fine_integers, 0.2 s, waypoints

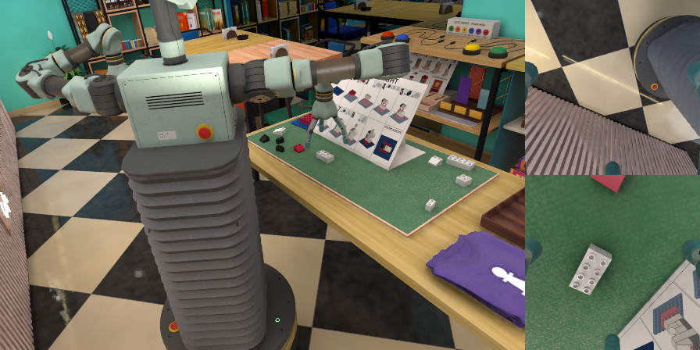R 248 -431 82, 0 0 -100, 53 -85 0, 140, tips 0 -78 147, 67 39 147, -68 39 147. L 343 294 252, 0 0 -100, 0 -100 0, 142, tips 0 82 147, 71 -41 147, -71 -41 147. Base. Camera -985 -262 702, 85 5 -52, 0 -100 -10
24784,-43148,8156,30166,8630,43,13976,0,-7843,14665,6685,3888,14696,-6756,3876,14676,34257,29402,25247,31406,-2,-14,14210,0,8201,14656,7110,-4105,14652,-7109,-4104,14653,0,0,0

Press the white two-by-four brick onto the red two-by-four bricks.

22539,-44590,7806,30195,8626,-1,14030,0,-7857,14658,6722,3898,14684,-6707,3887,14723,34307,29416,25223,31403,-2,-6,14210,0,8202,14656,7110,-4105,14652,-7109,-4104,14653,-10,2,-2
